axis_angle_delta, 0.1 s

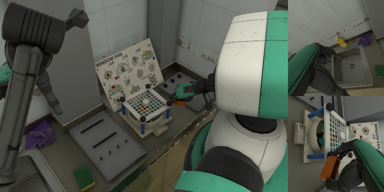R 283 -428 942, 23 -39 -89, 87 49 1, 56, tips 15 11 124, 24 82 126, 6 82 125, -10 43 56, -22 42 51. L 424 173 1387, 0 0 -100, -100 0 0, 96, tips 15 12 123, 21 -106 124, 4 -106 125, -13 -107 122, -28 -104 102. Base. Camera 59 356 1719, 35 -64 -69, -87 -49 1

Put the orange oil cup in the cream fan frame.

right position: 0.8 2.7 0.1; rotation: 0.00 0.00 1.00 9.5; gripper: 4.1; thumb: 0.1 0.9 0.0; index: 0.0 -0.5 0.0; middle: 0.0 -0.4 0.0; ring: 0.0 0.0 0.0; little: 0.0 0.0 0.0
left position: 0.0 0.0 0.0
base: 0.0 0.0 0.0
